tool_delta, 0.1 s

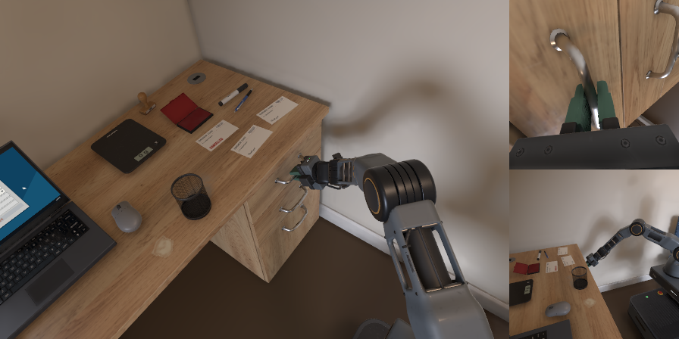R 28 839 683, -64 57 52, 44 82 -37, 12. Camera 887, -10 76 64, 99 13 0

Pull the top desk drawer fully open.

R500500500500501499488
